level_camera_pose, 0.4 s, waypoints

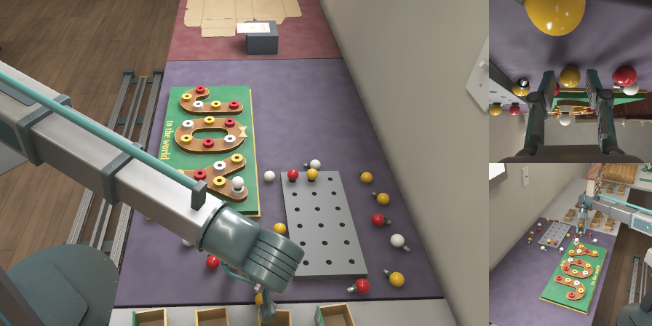R 6 673 451, -15 80 58, -97 0 -25, 39. Base. Camera 1457, 0 69 73, 100 0 0
R501668363485580558403500475039 B500500500

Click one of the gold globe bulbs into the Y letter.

R501669363485580558403500475000
